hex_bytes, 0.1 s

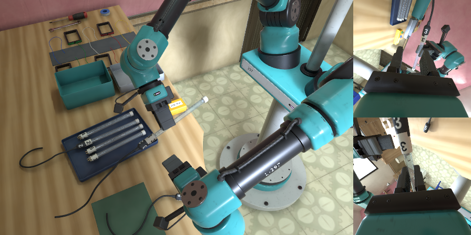R -28 590 476, 41 68 -61, -27 73 63, 13. L -6 605 345, -47 36 81, -36 -91 20, 41. Camera 811, 0 76 65, 100 0 0

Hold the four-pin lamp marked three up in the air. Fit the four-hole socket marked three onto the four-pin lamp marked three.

8F38B379E6DE8227C0FF28007A37CB95C7C685582A
